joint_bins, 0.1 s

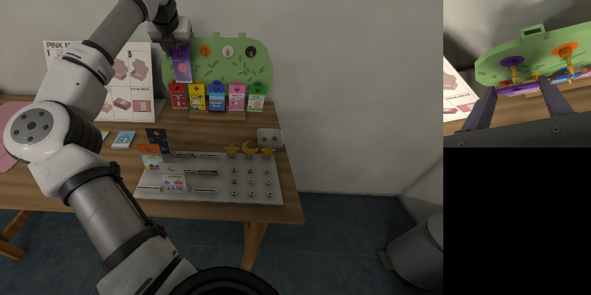R joints -54 108 69 71 91 79 161, 913 158 1031, 61 -3 -79, -4 -100 1, 60. Torso joints 447. Base. Camera 252 2 1243, 72 2 -69, 3 -100 0

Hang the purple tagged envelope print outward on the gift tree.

131 128 129 123 128 127 130 131 128 128 128 128
